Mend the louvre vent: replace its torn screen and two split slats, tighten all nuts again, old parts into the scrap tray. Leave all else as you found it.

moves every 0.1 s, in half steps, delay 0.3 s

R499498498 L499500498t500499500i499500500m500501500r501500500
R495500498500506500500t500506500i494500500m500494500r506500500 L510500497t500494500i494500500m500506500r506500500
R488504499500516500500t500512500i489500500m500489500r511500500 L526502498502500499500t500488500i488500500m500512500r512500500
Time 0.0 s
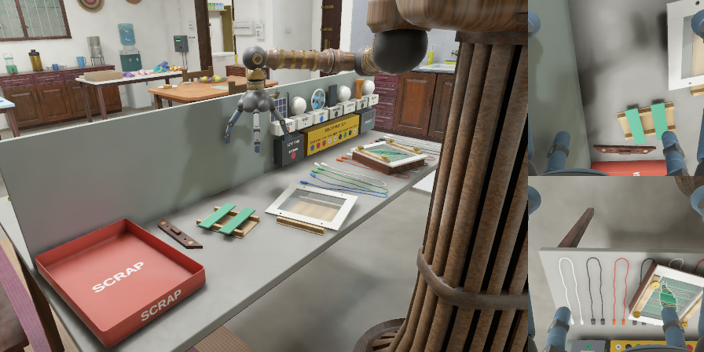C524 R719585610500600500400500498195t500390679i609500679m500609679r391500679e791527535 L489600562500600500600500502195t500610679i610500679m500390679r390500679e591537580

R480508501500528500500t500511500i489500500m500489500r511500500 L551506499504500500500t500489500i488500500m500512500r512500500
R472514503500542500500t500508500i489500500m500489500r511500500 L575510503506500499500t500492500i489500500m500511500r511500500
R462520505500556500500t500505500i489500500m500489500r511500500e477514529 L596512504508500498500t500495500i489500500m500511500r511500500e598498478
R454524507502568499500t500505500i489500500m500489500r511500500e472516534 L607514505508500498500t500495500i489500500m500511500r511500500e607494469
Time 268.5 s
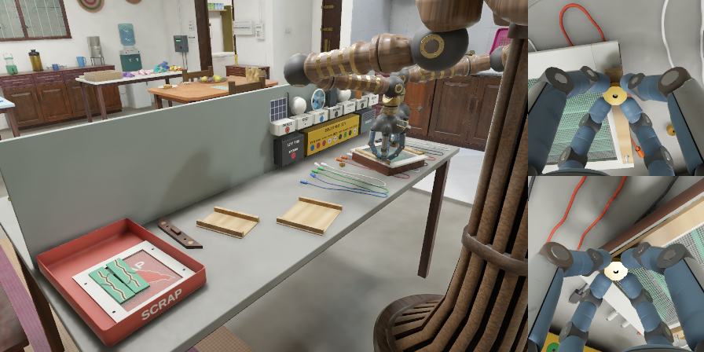C524 R647633651500600500415500447023t500479678i521500678m500521678r478500679e748543633 L621633596500600500450500414023t500521679i522499678m500478678r479500678e528539557

R499496498500596500500m498492497r508499496e494530492 L501498497500596500500e508466512
R499496498500596500500 L501498497500596500500
R501498497500596500500e494530492 L498498496500596500500e508466512
R501498497500596500500 L498496496500596500500
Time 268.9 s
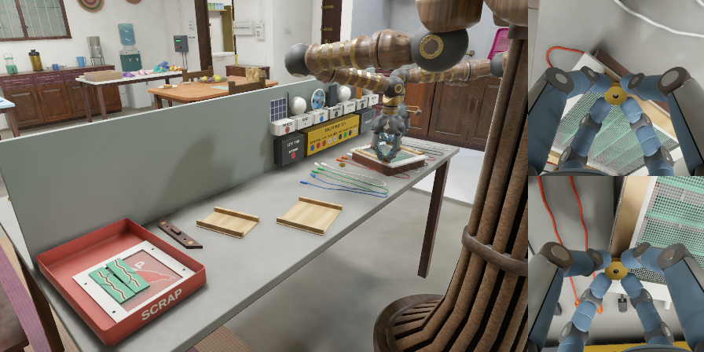C524 R647633652500600500401500517023t500479678i521500678m500521678r479500679e749550631 L621633596500600500405500469023t500521679i522499678m500478678r478500678e529531560

R500496496499596498500 L498498496500596500500i495502498m501507497
R499496498499596498500e490534489 L498498496500596500500e509472509
R499498498502596499500 L498498496500596500500
R498498496502596499500m501494497r507502497e496522491 L498498496500596500500e512472510
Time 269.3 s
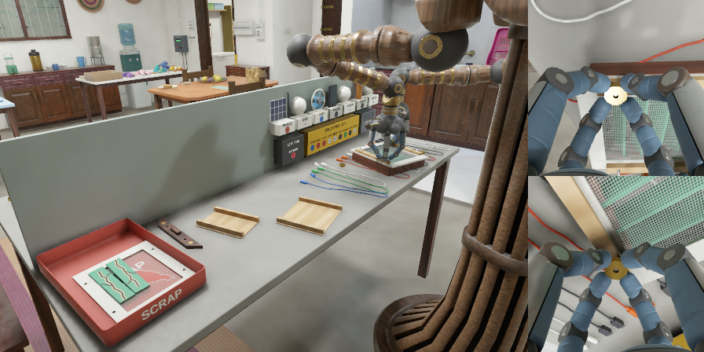C524 R647633652500600499437500578023t500479678i521500678m499521679r479499678e749557628 L621633596500600500409500540023t500521679i521499678m500478678r478500678e531524562

R499496498502596499500e490536485 L501498497500596500500
R499498498500594500500 L499498498500596500500
R499498498500596500500e488546479 L498498496500596500500
R498498496502596499500 L498498496500596500500i495500497r505499498
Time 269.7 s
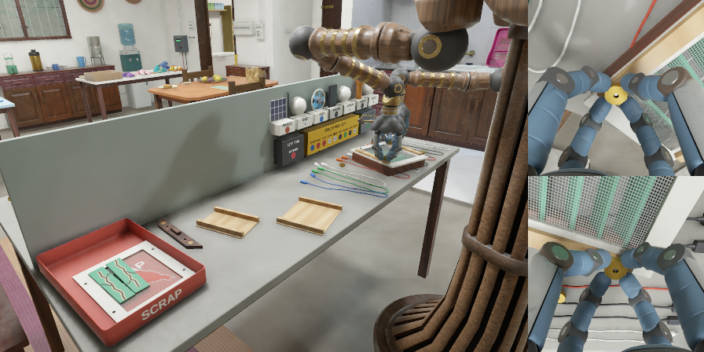C524 R647633652500600499506501600022t500478678i521500678m499520678r479499678e748564625 L621633596500600500459500591023t500521679i522500678m500479678r478500678e533518564

R498498496502596499500e484540481 L498498496500596500500e510478506
R499496498500594500500 L498498496500594500500
R499498498500588500500i494498497r507500496e482536482 L498496496500588500500e510480506
R499498498502578499500 L499496498500578500500
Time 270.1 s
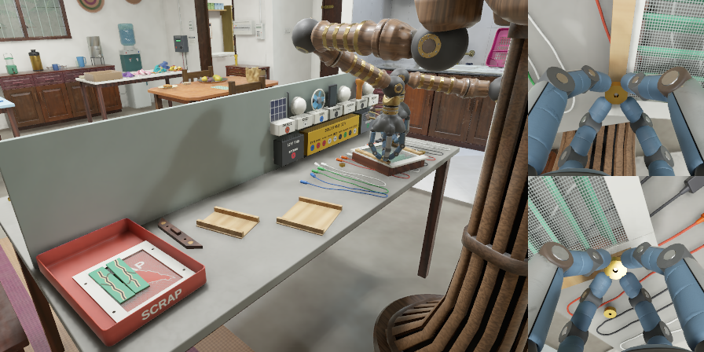C524 R647633652500600500570501571022t500478678i521500678m500520678r479500678e746574620 L621633596500600500530500595023t500521679i522500678m500479678r478500678e535513566

R499496498502560499500 L499498498500560500500
R499498498502542499500 L498498496500544500500
R501498497502522499500 L498498496500524500500
R501496497500508500500
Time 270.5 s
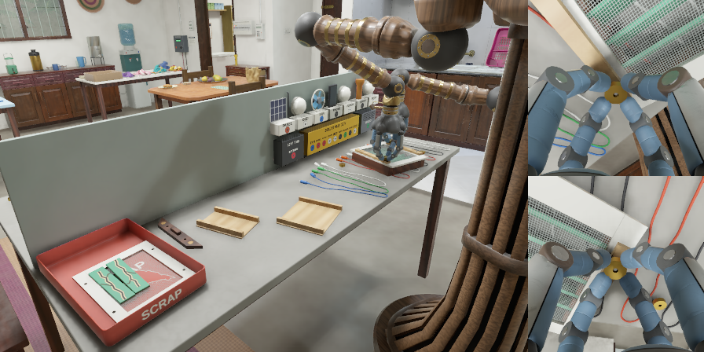C524 R647633652499600500599501513022t500478678i521499678m500520678r479500678e743583616 L621633596499600500582501557023t500521679i522500678m501479678r479500678e538508568

Re497492508 Lt500495497i494499497m499506497r504501498
Ri495501498 Le500496500
hold
hold
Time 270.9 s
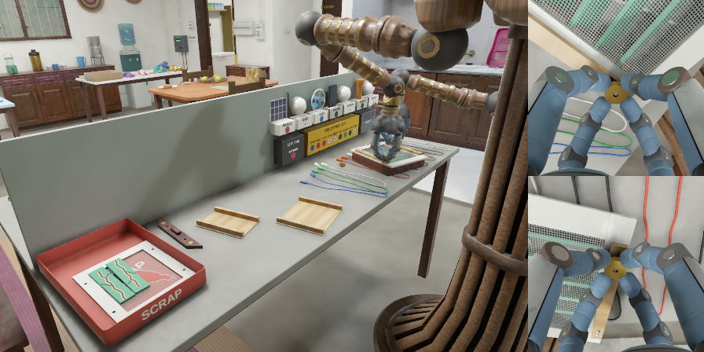C524 R647633651499600500600501492022t500478678i521499678m500520678r479499678e742586614 L621633596500600500592500538023t500521679i522500678m501479678r479500678e538507568

R499498498502498499500t500504498i496500498m501495497r505500497 L501498497500498500500t500496498i496499498m500504498r503500498
Rt500501499i499500499m500498499r502500499 Lt500499499i499500499m500501499r501500499
R499496498500498500500t500499500i501500500m500501500r499500500 L501496497500498500500t500501500i501500500m500499500r499500500
R499496498500494500500t500499500i502500500m500501500r499500500 L499496498500494500500t500502500i501500500m500499500r499500500
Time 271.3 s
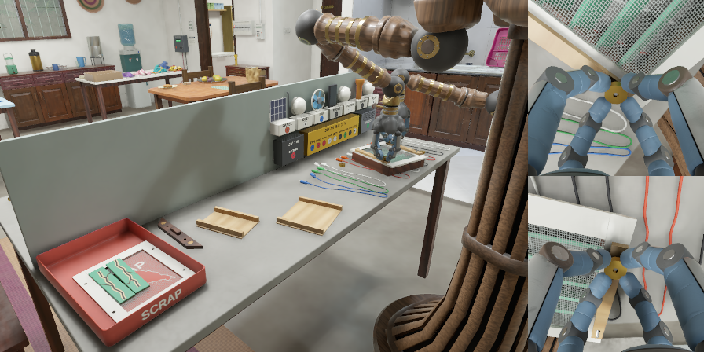C524 R647633651499600500600501492022t500478678i521499678m500520678r479499678e742585614 L621633596500600500592500539023t500522679i522500678m500479678r479500678e538507568

R499496498500474500500t500498500i502500500m500502500r498500500 L499496498500476500500t500502500i502500500m500498500r498500500
R498496496500450500500t500497500i503500500m500502500r498500500 L498496496500454500500t500503500i502500500m500498500r497500500
R499496498500426500500t500495500i505500500m500506500r495500500e510460524 L498498496500430500500t500505500i504500500m500496500r495500500e491514496
R498498496500406500500 L499498498500414500500
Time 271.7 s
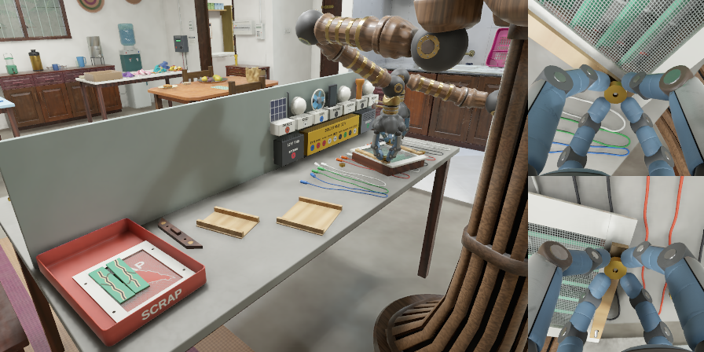C524 R647633652500600500600500495025t500477678i522499678m500522679r477499679e742585615 L621633596500600500591501541026t500523679i523500678m501477678r478500678e538507568

R501498497500398500500e512450528 L499498498500408500500i503500501m499497501r497500501e490520494
R499498498500398500500i502500501 L499500498502406499500m499498501r498500501
R500496500500400500500r499501501e507454523 L499498498503406501500
R498496496498400501500m500501500 L499500498500408500500m500499500
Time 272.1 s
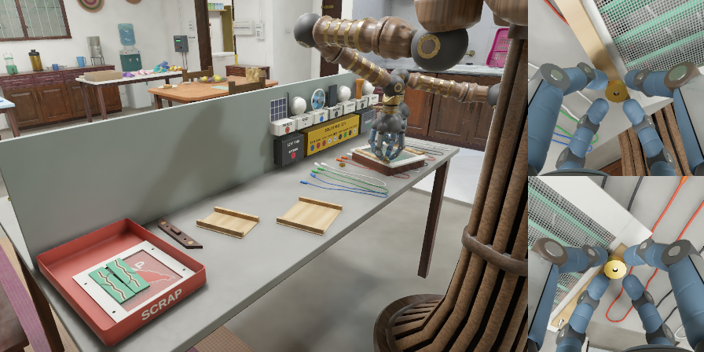C524 R647632652500600500589500546034t500472678i527499678m500526678r473499678e745578619 L621633596500600499561501579034t500528679i527500678m501474678r473500678e536510567

R499498498498400501500e504456521 L501500497500408500500e493524495
R501498497500400500500 L499498498500408500500m500499500
R501496497500400500500e501458520 L501498497500408500500e492524493
R498498496500400500500 L498500496500408500500
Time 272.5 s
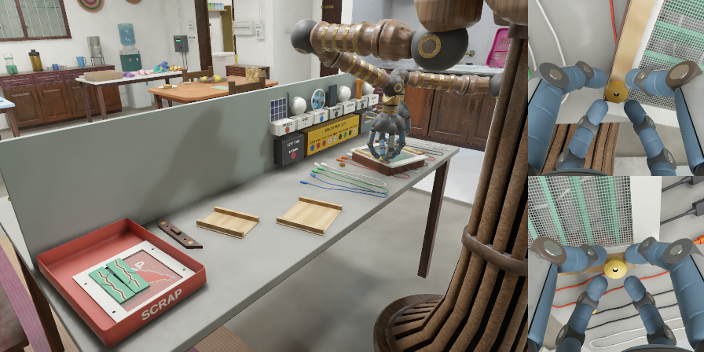C524 R647632652500600500532500595037t500472678i528499679m500528679r472500679e747568624 L621633597500600500495500600037t500529679i528500679m500472679r472500679e534515565

R499498498500400500500e495464516 L499498498500408500500e490526494
R499498498500402500500 L501500497500410500500
R499498498500404500500e496464513 L499500498500412500500e494526492
R499496498500406500500 L501498497500412500500
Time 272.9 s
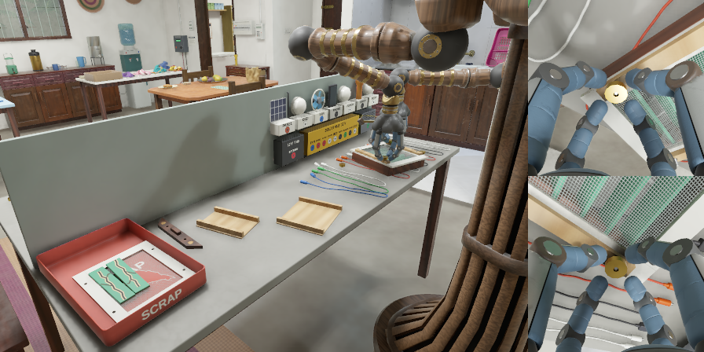C524 R647633652500600500458500591037t500472678i528499679m500529679r472500679e748559628 L621633597500600500432500573037t500529679i528500679m500471679r472500679e532520563

R501496497500404500500 L499498498500412500500
R501498497500404500500e493470513 L500500496500412500500e495530489
R499498498500404500500 L498498496500412500500
R499498498500404500500 L499498498500412500500
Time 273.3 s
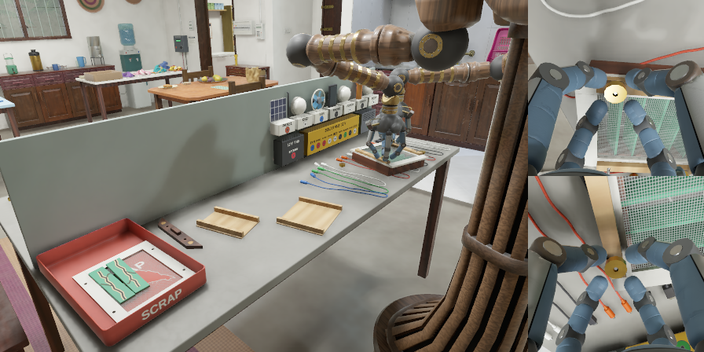C524 R647632652500600500408500539037t500472678i528499679m500529679r472500679e748551630 L621632597500600500401500514038t500529679i528500679m500471679r472500679e530525561

R501498497500404500500e491472509 L501500497500412500500e498532492
R501498497500406500500 L501500497500412500500
R499496498500406500500 L499500498500412500500
R498498496500404500500e488476508 L498500496500412500500e496534488
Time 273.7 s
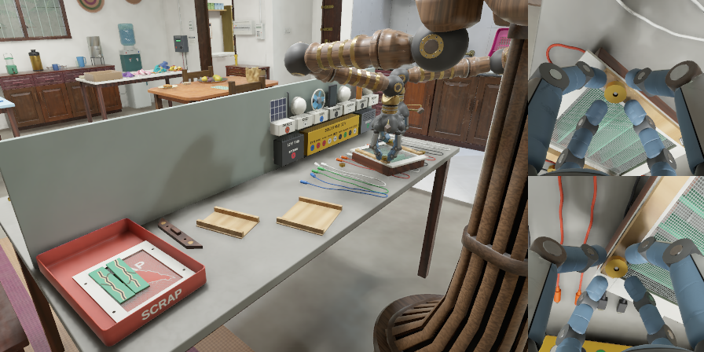C524 R647632652500600500405500467037t500472678i528499679m500529679r472500679e748545632 L621633597501600500414501450038t500529679i528500679m500471679r472500679e528533559

R498498496500404500500 L499498498501412502500
R499498498500404500500 L501498497500412500500
R501498497500404500500e492480506 L501498497500412500500e500538487
R499496498501404502500 L499500498500412500500
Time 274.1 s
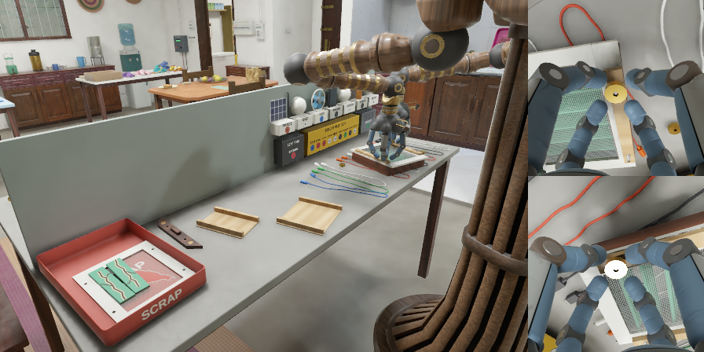C524 R647632652500600500451500413037t500472678i528499679m500529679r472500679e747539634 L621633597500600500464500407038t500529679i528500679m500471679r472500679e527540556

R499498498500404500500e491480504 L501500497500412500500e503538487
R501500497500404500500 L499500498501412502500
R501498497500406500500e491482504 L498498496501412502500e504540487
R501498497500418500500 L500500496500422500500
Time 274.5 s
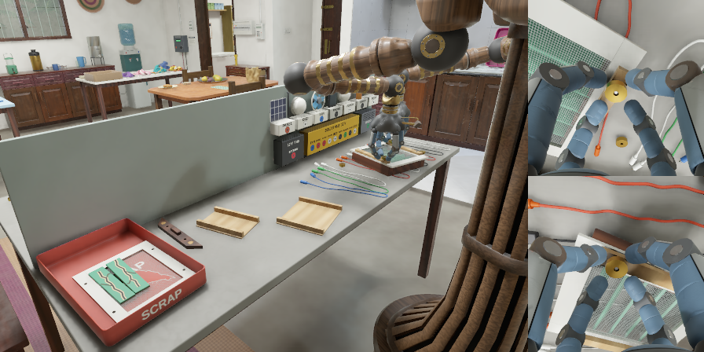C524 R647632652500600500522500402037t500472678i528499679m500529679r472500679e746534635 L621633597500600500530500404038t500529679i528500679m500471679r472500679e527548554

R499498498501434502500i499501500r502500499 L499500498502440499500t500499500i499500500m500501500r501500500
R499500498501458502500t500504500i495501500m500496500r506500499 L499502498500462500500t500495500i495500500m500505500r505500500e504518494
R499502498500482500500 L501502497500484500500
Rt500504500i495500500m500495500r505500500 L501500497501496502500t500495500i495500500m500505500r505500500
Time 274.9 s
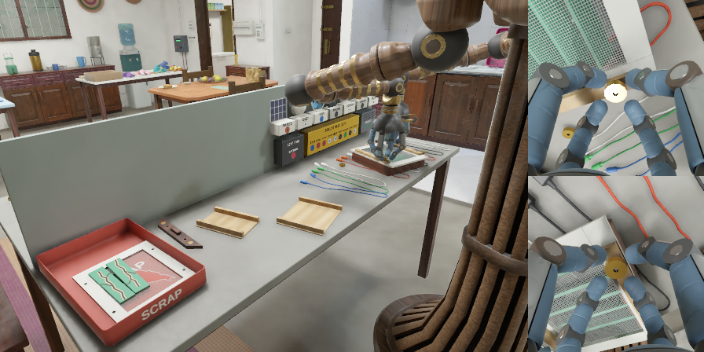C524 R647632652500600500579500438037t500472678i528499679m500529679r472500679e745530636 L621633596500600500581500441038t500529679i528500679m500471679r472500679e528557550

R498500496500498500500t500504500i495500500m500495500r504500500 Lt500495500i495500500m500505500r505500500
R500498496500508500500t500504500m500495500 L499498498500510500500t500498499i497500498m500503498r503500498
R501498497502524499500t500500499i497500499m500498499r502500499 L499500498500524500500t500498498i495500497m500504497r504500497
R499498498502540499500t500502498i493500496m500495496r506500496e494506501 L499500498500544500500t500498498
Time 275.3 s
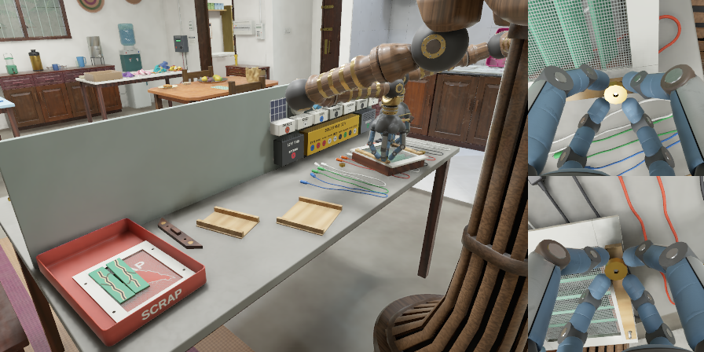C524 R647633652500600500589500455030t500476678i524500679m500525679r477500679e745530636 L621633596500600500590500457028t500523679i524500679m500476679r476500679e529559550

R499498498500554500500t500503498i493500495m500494496r507500496 L499498498500560500500t500497498r504500498
R499498498500570500500e499512498 L499498498500578500500t500496498i494500497m501504498r505500498e494460514
R499496498500584500500r506499497 L501498497502592499500m501505498
R499496498500590500500 L499496498500598500500i493501497r506500497e495452516
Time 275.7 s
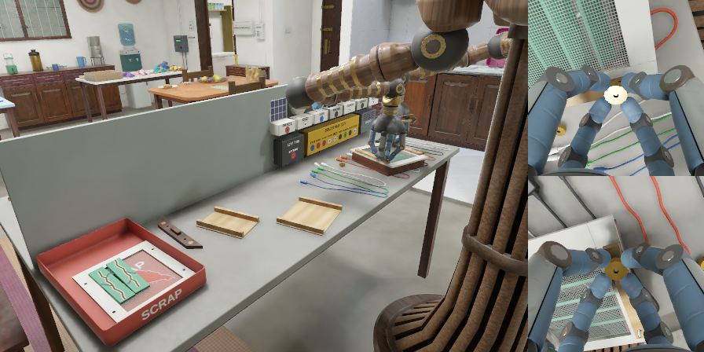C524 R647633652500600500581500441024t500478677i521500679m500521678r479501678e745530636 L621633597499600500581500441024t500522678i522500678m500478678r478500678e528557551

R501496497500592500500 L498496496499600498500
R501496497502592499500e499518498 L501498497499600498500e498454514
R499496498502592499500i494501498 L501498497500600500500
R499496498500592500500e496520497 L500496496500598500500e504456516
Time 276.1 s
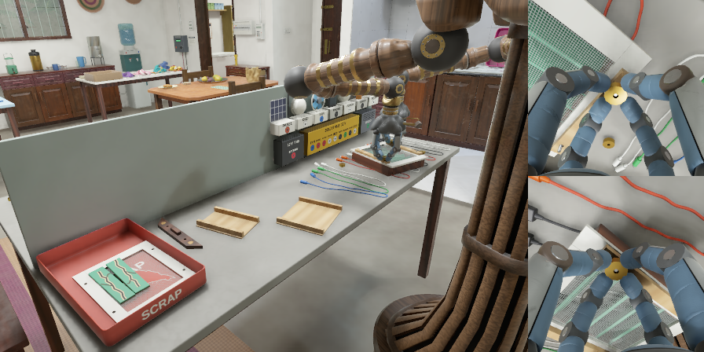C524 R647633652500600500533500406022t500479677i521500678m500521677r480501678e746534635 L621633597499600500528501404024t500522678i522500678m500478678r479500678e528548554

R501496497500590500500 L500496496500596500500
R501496497500588500500 L498498496500596500500r506500498
R499498498500588500500i494500497e497524495 L498498496500596500500e504466513
R499498498500588500500 L499496498500596500500
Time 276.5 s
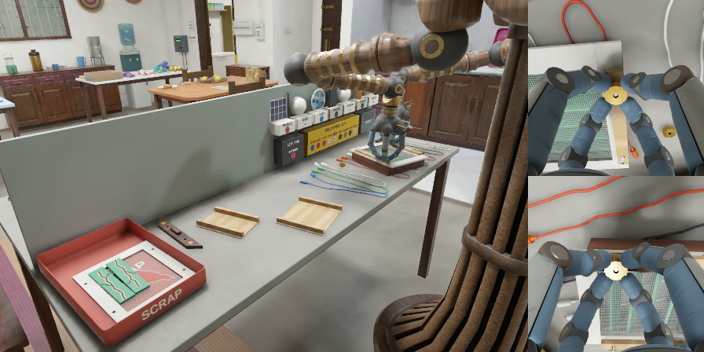C524 R647633652500600500465500406022t500479677i521500678m500521677r480501678e747538634 L621633597500600500455500411024t500522678i522500678m500478678r479500678e528538557

R499496498500588500500r506500497 L499498498500596500500r506500497e509464513
R499498498500586500500 L498498496500594500500
R499498498500578500500e496522496 L500498496500586500500
R501496497500570500500i494501497 L500498496500576500500
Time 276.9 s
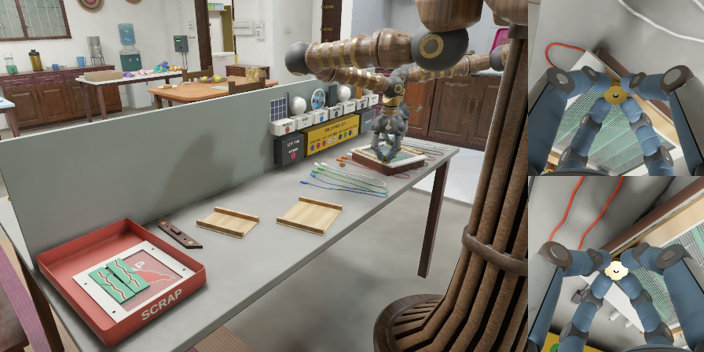C524 R647633652500600500414500448022t500479677i521500678m500521677r480501678e748543633 L621633597500600500407500464024t500521678i522500678m500478678r479500678e529530560

R500498496500556500500 L499498498500560500500
R498498496500540500500 L499496498500544500500e505482506
R499496498502522499500 L498496496500524500500
Rm499496498 L498498496500508500500t500497499i495501498m501504499r505499498
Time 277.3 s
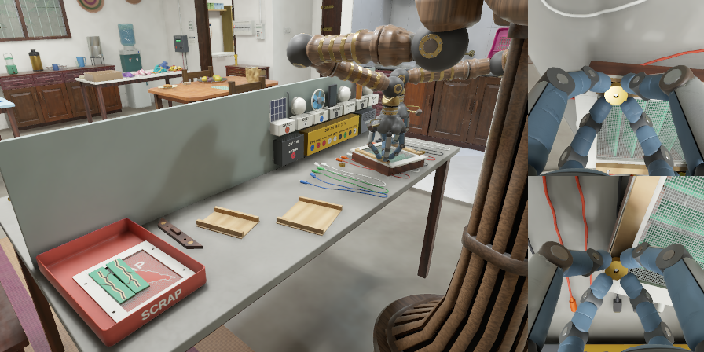C524 R647633652500600500400500506022t500479677i521499678m500521677r480501678e748548631 L621633597500600500404500528024t500522678i521500678m499478678r478500678e530524562

Lt500498499i496501498m501503499r504499498
hold
R499498498500500500500t500503498i493502496m499495497r506499497 L501498497500500500500m501504498r505499498
R499498498500512500500t500506496i488502494m499490495r511499494 L501498497500512500500t500494497i492501496m501508496r510499495
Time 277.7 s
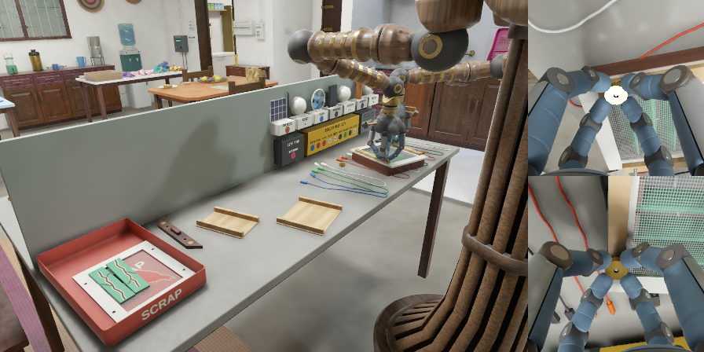C524 R647633652500600500403500525022t500479677i521499678m500521677r480501678e748551630 L621633597500600500412500548024t500522678i521500678m500478678r478500678e531522563

R499498498500528500500t500508496i486502493m499488494r513499493e493508499 L499500498500526500500i491501496m501509496
R501500497500538500500r513500493 L499500498500536500500i491500495m501508496
R501500497500542500500 L498500496500538500500
R499500498500542500500 L498500496500540500500t500494497i490501495m501509495r511499495
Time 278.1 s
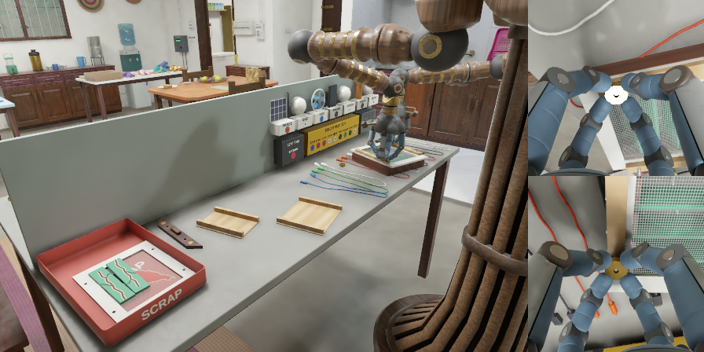C524 R647633652500600500405500531021t500480677i520499678m500520677r480500677e748551630 L621633597500600500415501553023t500521678i521501678m500479678r479500678e531522563

R499500498500542500500i487501493e495512498 L501500497500540500500t500493496i489501494m501511494r512499493e505488506
R499500498500542500500t500507496 L501500497500540500500t500492496i488502494m501512494r514498493
R499500498500542500500 L499500498502540499500t500493497i490502495m501510495r512498494
R498500496500542500500 L499498498502540499500t500492496i489502494m501510495r512498494
